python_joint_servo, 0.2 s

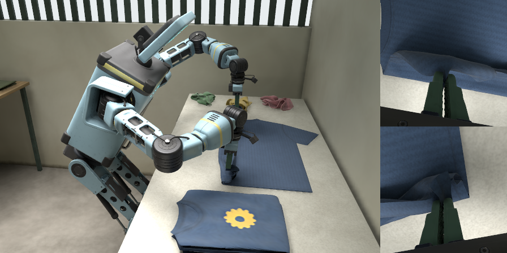R joints 103 42 -69 99 -98 103 -126, 520 -231 870, -6 0 -100, 0 -100 0, 3. L joints -28 140 55 98 111 -74 48, 539 246 944, 2 1 -100, 1 -100 -1, 5. Torso joints 362. Base. Camera 533 -1358 1540, -13 90 -41, 99 15 0
right.servo_j([1.805, 0.740, -1.213, 1.726, -1.714, 1.791, -2.205])
right.gripper.move(0.003)
left.servo_j([-0.484, 2.451, 0.956, 1.707, 1.945, -1.294, 0.846])
left.gripper.move(0.005)
torso.move(0.362)
base.move(0.000, 0.000, 0.000)

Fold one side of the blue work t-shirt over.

right.servo_j([1.829, 0.719, -1.249, 1.663, -1.679, 1.790, -2.234])
right.gripper.move(0.000)
left.servo_j([-0.559, 2.480, 0.994, 1.610, 1.902, -1.283, 0.811])
left.gripper.move(0.007)
torso.move(0.361)
